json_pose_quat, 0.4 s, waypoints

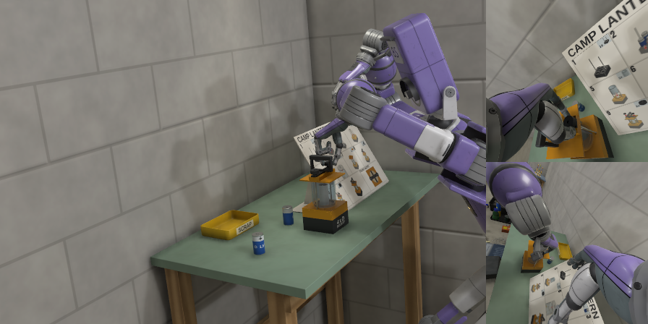R 302 -300 351, 0 0 -100, 94 34 0, 96, tips 15 -12 123, 21 106 124, 4 106 125, -13 107 122. L 414 -155 200, 4 16 -99, -96 27 0, 9, tips 15 -30 124, 16 -65 125, 7 -43 69, -10 -40 60. Base. Camera 592 1596 643, 5 -97 -23, -99 -3 -11
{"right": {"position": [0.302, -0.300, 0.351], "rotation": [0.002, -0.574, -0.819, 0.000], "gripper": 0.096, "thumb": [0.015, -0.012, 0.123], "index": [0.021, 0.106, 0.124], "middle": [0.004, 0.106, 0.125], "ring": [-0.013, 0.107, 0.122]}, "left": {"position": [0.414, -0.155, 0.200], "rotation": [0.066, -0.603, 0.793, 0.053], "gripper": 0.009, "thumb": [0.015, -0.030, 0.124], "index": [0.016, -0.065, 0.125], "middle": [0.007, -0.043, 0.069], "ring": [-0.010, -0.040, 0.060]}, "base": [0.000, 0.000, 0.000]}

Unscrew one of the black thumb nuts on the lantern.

{"right": {"rotation": [0.002, -0.573, -0.820, -0.001]}, "left": {"position": [0.416, -0.155, 0.202], "rotation": [0.056, -0.756, 0.649, 0.067], "gripper": 0.000, "thumb": [0.015, -0.031, 0.124], "index": [0.016, -0.063, 0.125]}}
